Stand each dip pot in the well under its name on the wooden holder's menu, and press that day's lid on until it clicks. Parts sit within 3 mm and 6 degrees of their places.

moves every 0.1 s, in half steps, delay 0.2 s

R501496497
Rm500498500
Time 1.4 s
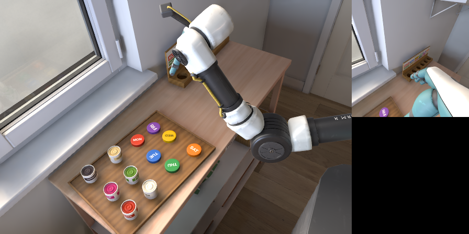C548 R490623417452587510519500598096t515488623i521606624m504606625r487607622l472604602e546645360

Ri498500500m500481499r500489501l500498501
Ri496500500m500456485r500458494l502476507
Ri495500500m502444462r502436467l506446496
Rm502457456r503447447l507438468
Ri498500500m502481467r502475452l504461454
Rl501487464
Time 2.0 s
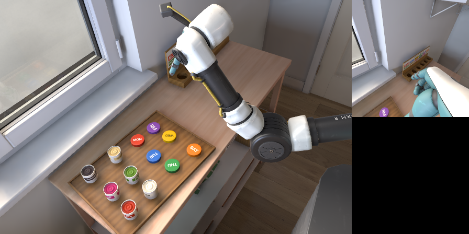C548 R490623417452587510519500598077t515488623i517605624m505554601r488552605l476565606e546645360

Rm500499493l501500483
Rt500501500i499499500m500500496r500500498l501500495
R498506508t500511501i499489501l501500496
R493518529502502499500t500512501
R490534553503506498500t500515501i500485501
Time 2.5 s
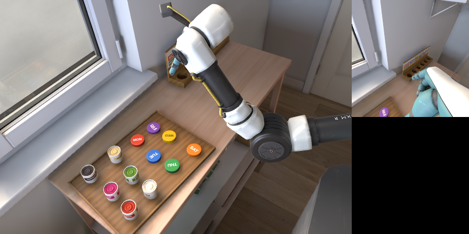C548 R490624418452587510519500598067t515491624i515602625m506544575r490540567l479539561e546646360

R487546571503508498500i500492501
R492552578501508497500t500510501i501489501m500500498r500501499l500500499
R496552577501508497500t500505500i500496500m500500499l501500500
R502552575502508499500l501500500
R507554575500508500500t500509499i500494499
